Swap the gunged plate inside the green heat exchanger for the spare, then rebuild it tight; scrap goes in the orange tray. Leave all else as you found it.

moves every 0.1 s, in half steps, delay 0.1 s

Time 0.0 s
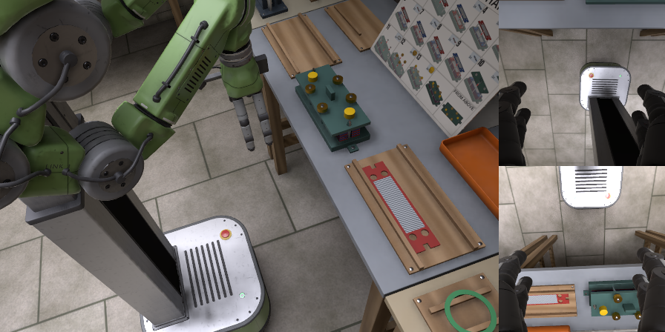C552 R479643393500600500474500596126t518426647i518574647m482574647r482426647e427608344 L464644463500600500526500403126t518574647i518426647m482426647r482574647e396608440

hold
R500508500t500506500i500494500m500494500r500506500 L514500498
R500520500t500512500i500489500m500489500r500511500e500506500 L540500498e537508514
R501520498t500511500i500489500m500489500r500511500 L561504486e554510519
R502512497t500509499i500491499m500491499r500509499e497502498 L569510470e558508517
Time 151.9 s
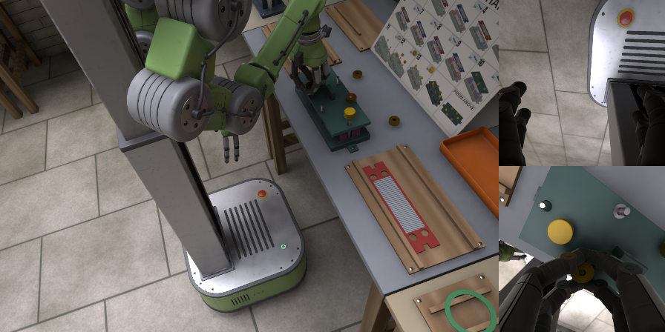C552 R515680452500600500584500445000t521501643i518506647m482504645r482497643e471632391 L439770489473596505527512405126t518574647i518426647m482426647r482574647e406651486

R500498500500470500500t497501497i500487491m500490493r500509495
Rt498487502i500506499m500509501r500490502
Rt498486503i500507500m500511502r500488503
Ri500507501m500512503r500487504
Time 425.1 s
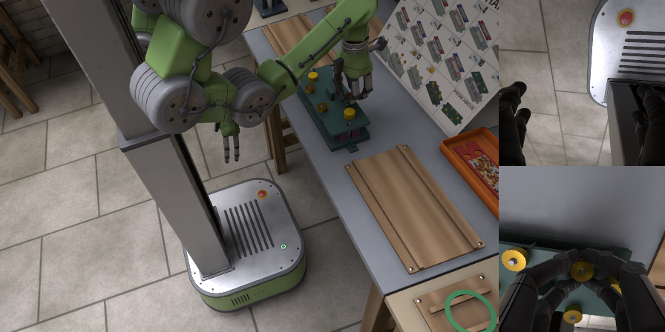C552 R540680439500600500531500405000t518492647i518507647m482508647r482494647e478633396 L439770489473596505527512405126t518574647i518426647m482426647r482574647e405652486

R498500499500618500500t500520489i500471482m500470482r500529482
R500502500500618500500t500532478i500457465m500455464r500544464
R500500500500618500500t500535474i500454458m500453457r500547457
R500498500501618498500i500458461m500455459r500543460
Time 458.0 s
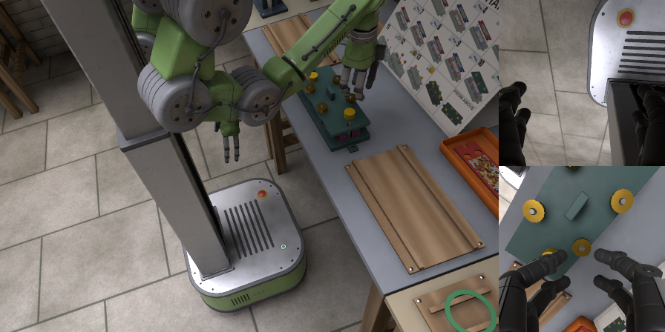C552 R543671437500600500551500586032t518475646i518523647m482523646r482476646e481633398 L439770489473596505527512405126t518574647i518426647m482426647r482574647e405652486

R477498507500406500500
R474500510500394500500
R474500510499392502500e488496493
R475500509499392502500e489502494
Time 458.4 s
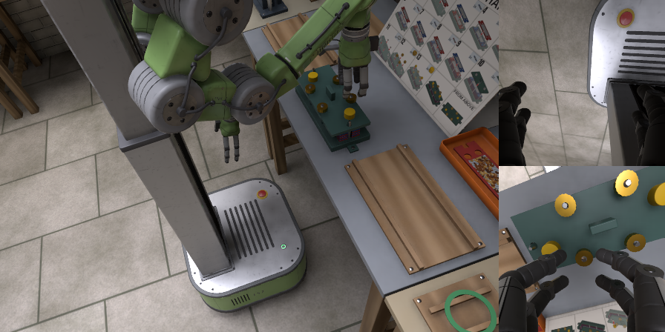C552 R539671438500600500490500599034t518475647i518525647m482525647r482475647e478629396 L439770489473596505527512405126t518574647i518426647m482426647r482574647e405652486

R475500509500392500500e488502493
R474500510500392500500e488500493
R475500509500392500500e489502494
R475500509499392502500e491502493
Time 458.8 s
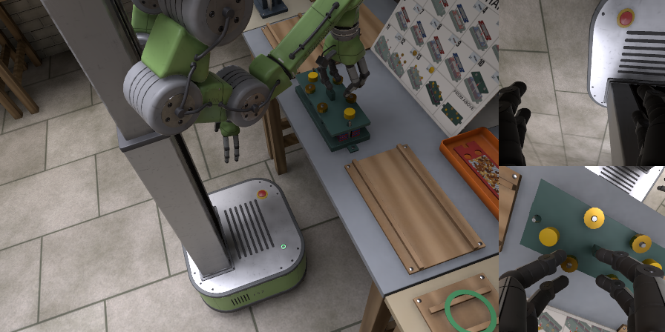C552 R534671441500600500422500563034t518475647i518525647m482525647r482475647e475630395 L439770489473596505527512405126t518574647i518426647m482426647r482574647e405652486

R474500508500392500500e492506494 Le500498500
R474500510500392500500e491502493
R474500510500392500500e491498493
R474500510499390502500e492500494
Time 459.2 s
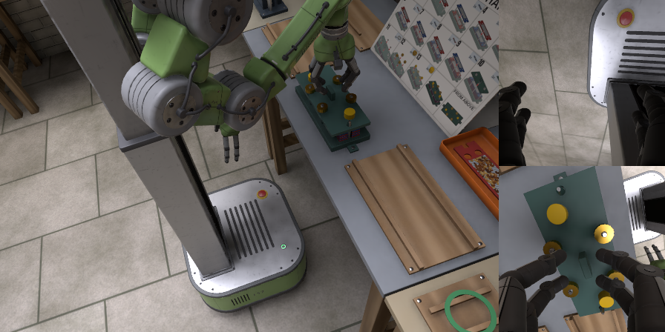C552 R529671443501600500400501490034t518475647i518525647m482525647r482475647e473630393 L439770489473596505527512405126t518574647i518426647m482426647r482574647e405652486

R475500509499390502500e494502495
R475500509500392500500e493500492
R475500509500392500500e493502492
R475500509500392500500e495502494
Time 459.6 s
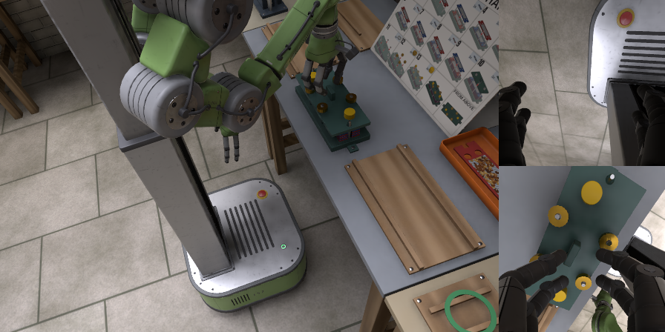C552 R523671445500600500437500422034t518475647i518525647m482525647r482475647e472630392 L439770489473596505527512405126t518574647i518426647m482426647r482574647e405652486

R474500510499392502500e495502494
R475498509499392502500e496500495
R475500509499392502500e495500494
R475500509502394501500e495500494
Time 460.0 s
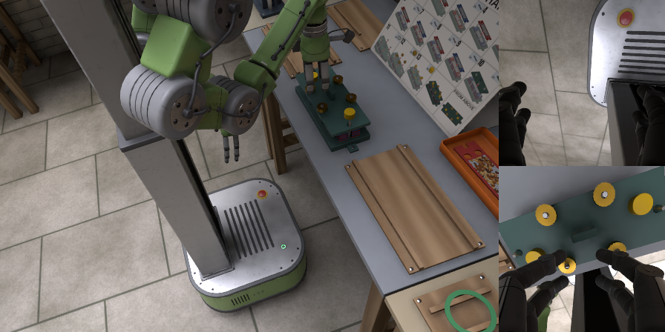C552 R517671447501600499520499402034t518475647i518525647m482525647r482475647e470631390 L439770489473596505527512405126t518574647i518426647m482426647r482574647e405652486

R475500509502402501500e495498494
R482504507500424500500e496498495
R489512504500448500500e498502496
R493530502499472502500e498516496 Le500500500
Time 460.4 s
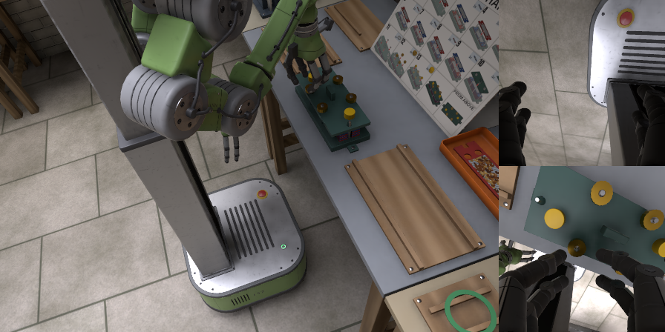C552 R513671449501600500571499429034t518475647i518525647m482525647r482475647e470630389 L439770489473596505527512405126t518574647i518426647m482426647r482574647e405652486

R497546500
R500544500
R501532498t500503500i500497500m500497500r500503500
R501516498503500500500t500505500i500495500m500495500r500505500
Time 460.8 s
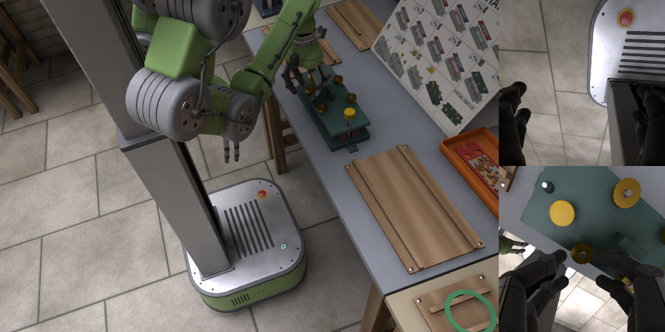C552 R512679449500600499579499439034t518475647i518525647m482525647r482475647e469634388 L439770489473596505527512405126t518574647i518426647m482426647r482574647e405652486

Rt500505500i500495500r500505500
Rt500505500i500495500m500495500r500505500
Rt500504500i500496500m500495500r500505500
Rt500510497i500485495m500486495r500514495
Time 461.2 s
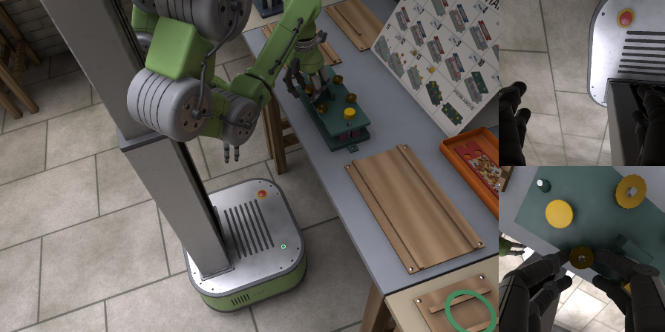C552 R513681449500600500579500439024t518480647i518520647m482520646r482480647e469636388 L439770489473596505527512405126t518574647i518426647m482426647r482574647e405652486

Rt500519491i500471486m500474487r500527487
Rt500524488i500465481m500470483r500530483
Rt500520491i500470485m500484492r500516491
Ri500471486m500486494r500514493
